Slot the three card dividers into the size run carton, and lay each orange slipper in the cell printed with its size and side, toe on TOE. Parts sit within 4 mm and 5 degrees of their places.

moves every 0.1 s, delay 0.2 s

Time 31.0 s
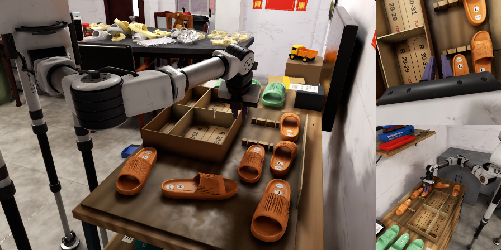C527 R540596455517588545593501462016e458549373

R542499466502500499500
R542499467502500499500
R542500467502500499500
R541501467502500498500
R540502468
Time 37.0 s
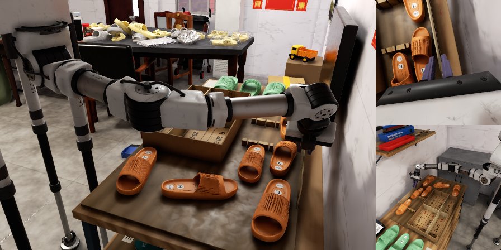C527 R580609426521584550592500462016e477560393

R500504500
hold
hold
hold
R500499500500500500484
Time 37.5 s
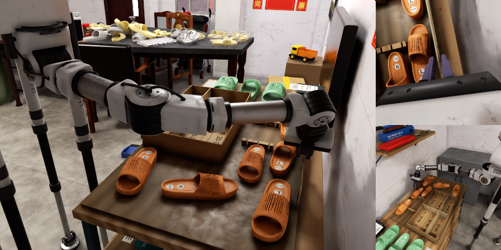C527 R580612426521584550592500462016e477562393

hold
hold
hold
hold
hold
hold
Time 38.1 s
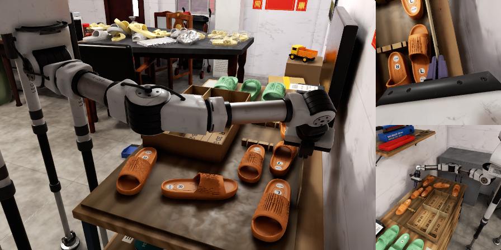C527 R580612426521584550592500462002e477562393

hold
R500488500
R500473500
R500456500
R497449502
R487454513
R474466525
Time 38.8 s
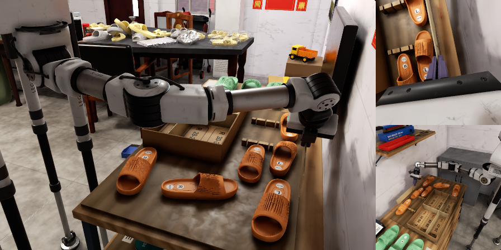C527 R580600426521584550592500462002e477557393

R463481534
R459491538
R457498540500500501500
R456500540
R456501540
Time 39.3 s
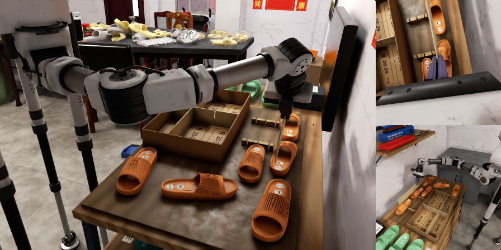C527 R564587441521584550592499461002e469550383

R456501540500499501500
R457501540
R457501541
R457501540499500500500
R457501540
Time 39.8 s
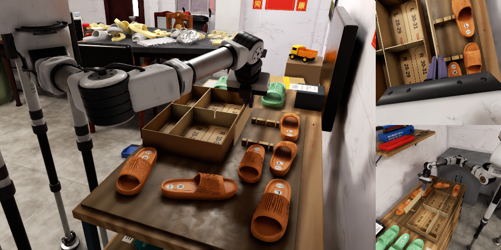C527 R542587461520585549592500462002e461548376

R458503538
R461506536
R470509527
R481509518
R491506508
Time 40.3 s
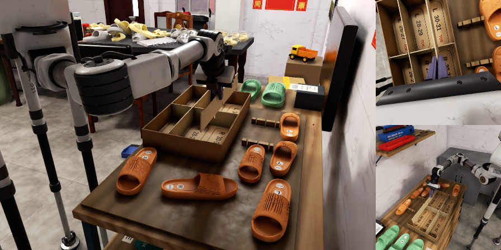C527 R522589480521585548592499462002e461543376

R497502503
hold
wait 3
R500502498500500501500
R500503496501500501500
R500505496
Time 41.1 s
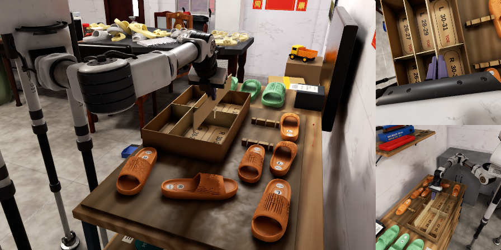C527 R518591483520585549592500462002e462542376

R500505498
R500506500
R500505501
R501504502
R501502504
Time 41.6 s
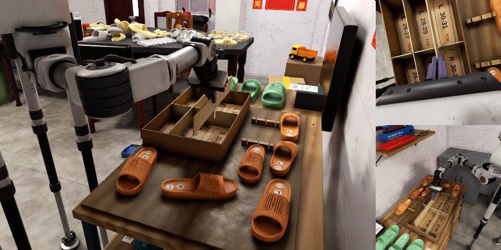C527 R518593482519585549592501462002e461544375

R502502504
R501504503
R501505501
R500506500
R500506499
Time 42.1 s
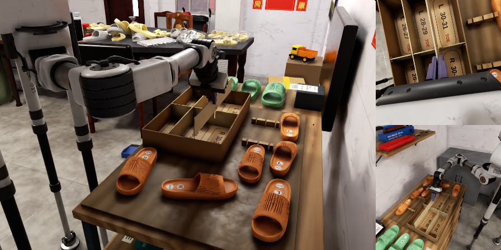C527 R519595483519585549592501462002e462545376

R500507499501499500500
R500507499
R500506499
R500505500
R500506500
